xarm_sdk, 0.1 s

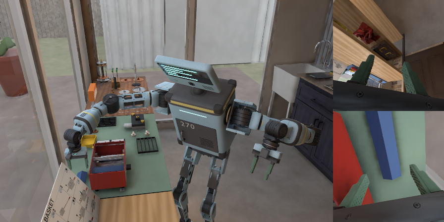R 592 -494 897, 0 0 -100, 67 -74 0, 80. L 357 431 1088, 49 -9 -87, 19 98 0, 54. Base. Camera 1324 561 1840, -76 -48 -45, -53 85 0
right.set_servo_cartesian([592.1, -494.2, 897.1, 179.9, -0.1, 42.1])
right.set_gripper_position(620)
left.set_servo_cartesian([356.7, 431.5, 1088.0, -179.9, 30.0, 169.3])
left.set_gripper_position(420)
base.move(0.0, 0.0, 0.0)

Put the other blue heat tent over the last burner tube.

right.set_servo_cartesian([591.9, -494.0, 883.7, 179.8, -0.2, 42.4])
left.set_servo_cartesian([356.5, 431.5, 1088.0, -179.9, 30.1, 169.3])
base.move(0.0, -0.1, 0.0)
